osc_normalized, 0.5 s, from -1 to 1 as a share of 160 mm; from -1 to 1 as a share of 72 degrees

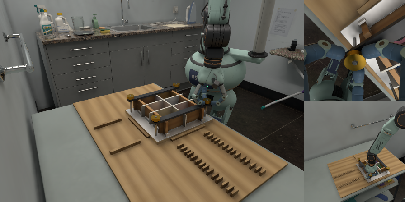R 344 191 84, 1 0 -100, 16 -99 0, 29, tips 0 -23 132, 20 9 132, -16 17 132. Base. Camera 975 500 446, -64 -61 -46, -69 73 -1

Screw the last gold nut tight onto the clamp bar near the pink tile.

[0.005, -0.005, 0.076, 0.000, 0.000, 0.013, 0.40, 0.000, -0.021, 0.001, 0.022, 0.022, 0.006, -0.043, -0.013, 0.006, 0.000, 0.000, 0.000]
